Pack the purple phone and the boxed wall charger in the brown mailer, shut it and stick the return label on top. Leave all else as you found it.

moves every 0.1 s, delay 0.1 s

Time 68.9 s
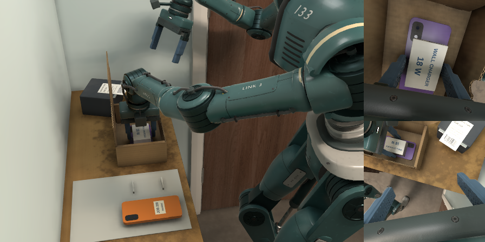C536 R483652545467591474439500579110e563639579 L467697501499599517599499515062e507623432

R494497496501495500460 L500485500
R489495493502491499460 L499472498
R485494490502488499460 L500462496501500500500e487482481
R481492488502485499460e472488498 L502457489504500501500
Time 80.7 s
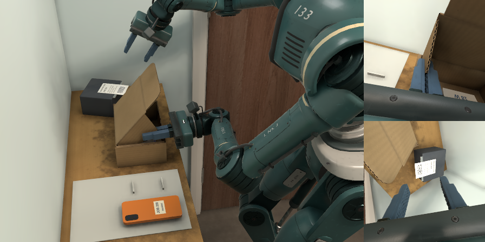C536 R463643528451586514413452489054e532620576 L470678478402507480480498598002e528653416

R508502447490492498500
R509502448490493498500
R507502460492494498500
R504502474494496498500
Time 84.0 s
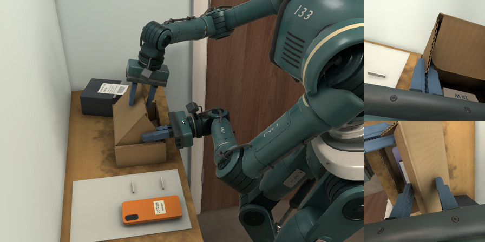C536 R467668500474597495405474484039e526631560 L470678477402508480480498598006e528653417

hold
hold
L501500500
L507500501
L515499503
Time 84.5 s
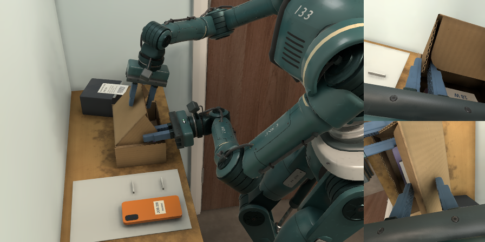C536 R467669500475597495405474484039e526631560 L472678477402508480480498598012e529653417

L524498505500500499500
L529497504499501497500e515509498
R501505500500500503500 L525496499498502492500e517511489
R503508501499500507500 L515495491497503487500e513509480
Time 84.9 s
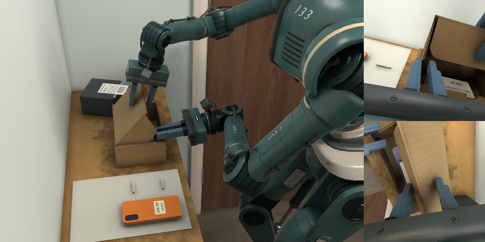C536 R467669500473596495405473484039e527631561 L482677479403514482482501598012e534657415

R505512501498500511500 L507494487496505484500e505505476
R506514501498500514500 L505493486495505483500e499500477
R506516502498500514500 L505494486495505482500e496498479
R506516502497500514500 L504494486496505482500e495497481
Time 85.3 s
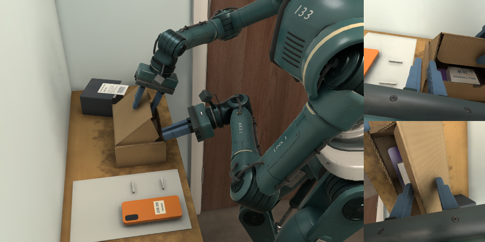C536 R470673501455589493412455485040e535635567 L485674473408537487491511599012e535657405

R505516501497500514500 L505494485496505482500e496496483
R504516501497500514500 L505493485496505482500e496496485
R503516501498500512500 L505493485496505482500e495496488
R503514501499500509500 L505493485495505482500e495496490
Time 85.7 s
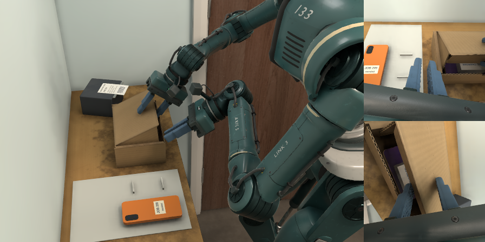C536 R472679501438578489423437487040e545639571 L488671466420559491502518598012e533656398

R503509501500500499500 L504494487495507483500e494494491
R503504501502500488500 L500495491496508485488
R503500501503500482490 L494495496497511487500
R504500500503500481512 L488496500498514489500
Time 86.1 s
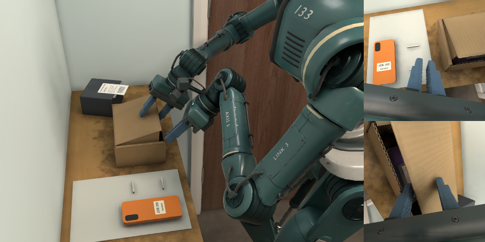C536 R473681501446584491417446486038e542638570 L488669462435576496520522596000e530653395

R505500500503500480500 L485497503498516490500
R505500501503500480500 L484498504498517491500
R506501501504500480500 L484498504499517491500
R508503502504500482513 L484497504499517491500
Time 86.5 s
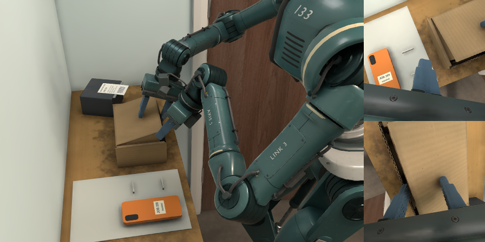C536 R475681501472596495405472484054e534636565 L481668464447584508545520587000e525648391

R508508501502500487500 L484497504498517491500
R506511501501500493500 L484498504498517491500
R504513501 L485498504499516491500
R503513501 L485497504499516491500
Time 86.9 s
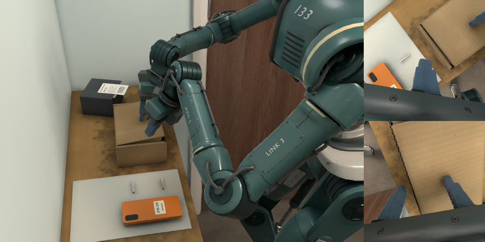C536 R478684502484599497403484483067e532636562 L475667466462591518568514572000e519643390

R501510500500500499500 L485496504498517491500
R501507500 L485497503498517491500
R500505500 L486497502498517491500
L486498502499516491500
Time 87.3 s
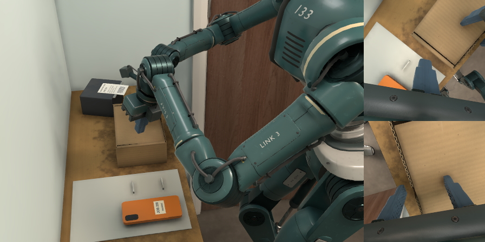C536 R478686502484599497403484483066e533637562 L469665467480595522585505553000e513637392

L489498502499512493500
L493498501499508495500
L496499501500504498500
hold
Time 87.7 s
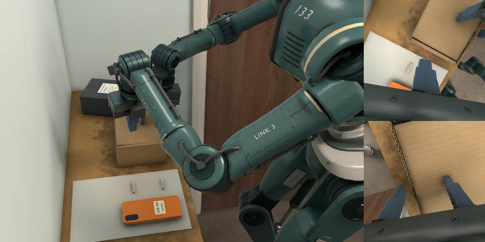C536 R478686502484599497403484483066e533637562 L465664468491597523591499541000e510633395

L499501500500500500500
hold
R500504500 L500500500
R500500500
R500494501500501500500
R497486503499503503500
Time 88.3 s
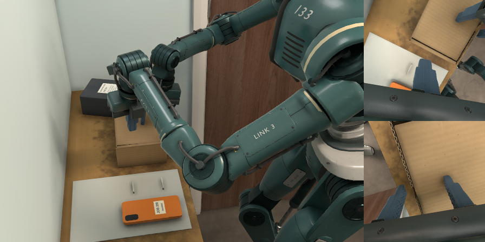C536 R478685502485599497403484484066e533636563 L465664468491597523591499541000e510633395

R494481505497505506462
R491483508495507509500
R488486510493509512500
R487488513493510514500
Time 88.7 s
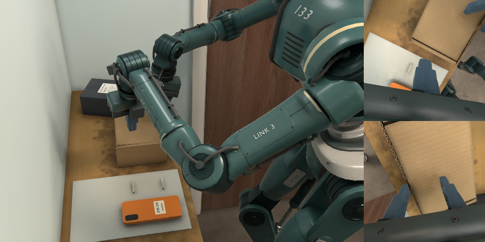C536 R474678505471596493404471495045e536635567 L465664468491597523591499541000e510633395

R487489513493510515500
R487489512493511515500
R487489512493511515500
R487488513492510515500
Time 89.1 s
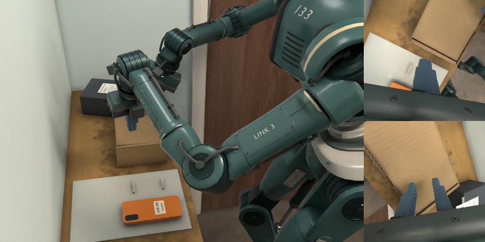C536 R469673510450586490414451514028e544635573 L465664468491597523591499541000e510633395

R488488514492510514500
R488488514493511514500
R488488514494511515500
R489492515495509515500
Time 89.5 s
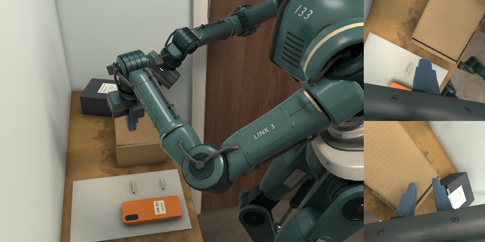C536 R464668516431572491429437532028e551636577 L465664468491597523591499541000e510633395

R491496518498506515500
R494503522503502515500
R497508524507499516500
R499512525510498516500
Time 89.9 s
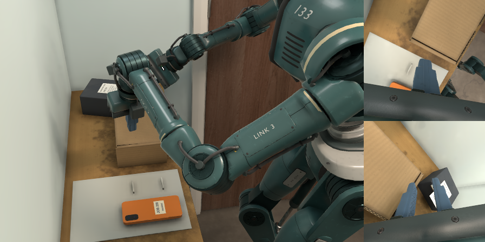C536 R461669525417555496447422532028e560637580 L465664468491597523591499541000e510633395

R500514526511497516500
R500514526512496516500
R500514525512496515500
R500512524511497515500
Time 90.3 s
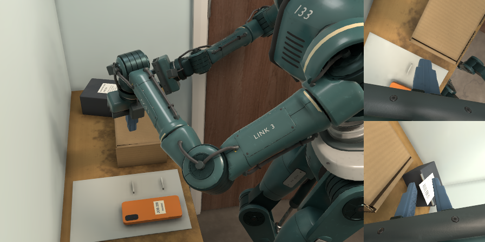C536 R461675536406535498465408515028e571639581 L465664468491597523591499541000e510633395

R501511522510497514500e521512492
R502509517508498511500e516510492
R501506511505499507500e511508493
R500503506e506505495
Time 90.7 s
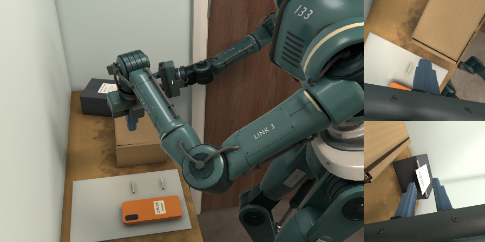C536 R462679543402520498480402503028e578643578 L465664468491597523591499541000e510633395

R500501502501500501500e502502498
hold
hold
R494503501500500503494
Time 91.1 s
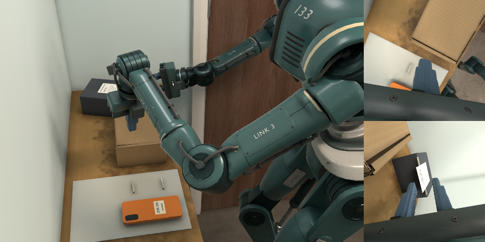C536 R462679544402520498480402502028e579644577 L465664468491597523591499541000e510633395

R488507503501500507500
R483512504501500509500
R480513504501500509500
R480509503501500506500
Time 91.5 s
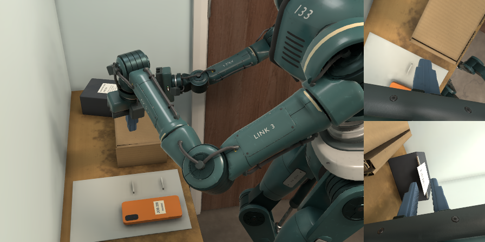C536 R455683545400508498492400501022e576652568 L465664468491597523591499541000e510633395

R482503502
R485500502
R489500502
R494501501
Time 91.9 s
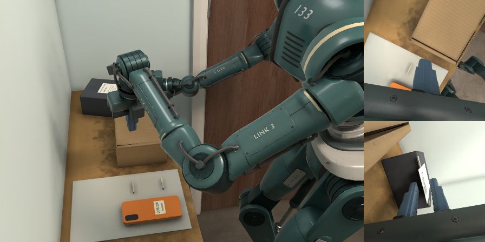C536 R449684546400506498494400500022e570652567 L465664468491597523591499541000e510633395

hold
R500500500
R500500501500500500478
hold
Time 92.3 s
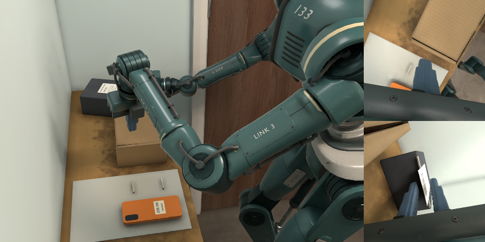C536 R448684546400506498494400501017e569652566 L465664468491597523591499541000e510633395

R500500500
hold
hold
hold
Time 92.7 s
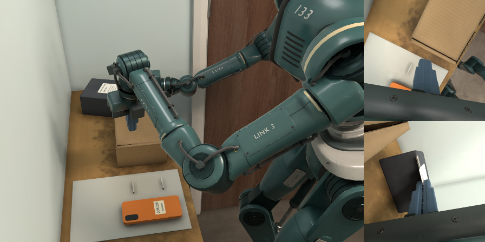C536 R448684546400506498494400500000e569652566 L465664468491597523591499541000e510633395

R500498500500500499500
R499495500500500497500
R498489500499500495500
R497483500499500494500
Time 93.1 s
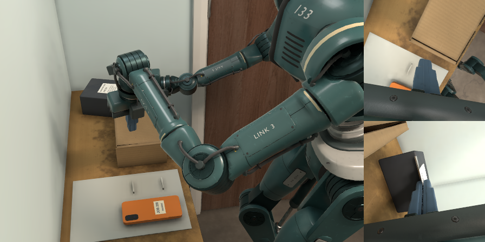C536 R448682546401510498490401501000e571653566 L465664468491597523591499541000e510633395

R496479500499500494500
R498478498499499494500
R503480492499498495500
R511485482499496497500
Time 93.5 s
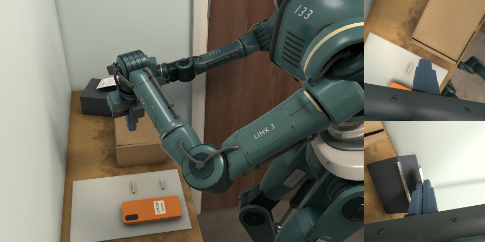C536 R447673545402518497482402502000e568645575 L465664468491597523591499541000e510633395

R521491470500494499500
R529497462500492500500
R532500458500491500500
R532501456500491500500
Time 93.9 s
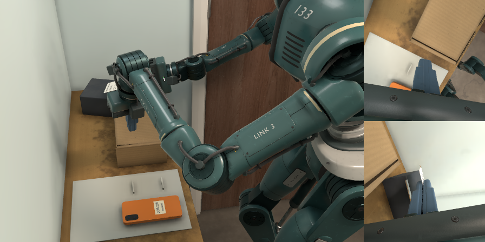C536 R458671530403520486480402500000e573643578 L465664468491597523591499541000e510633395

R531502455500491500500
R529504456500491500500
R523510458500491500500
R515516462499491500500
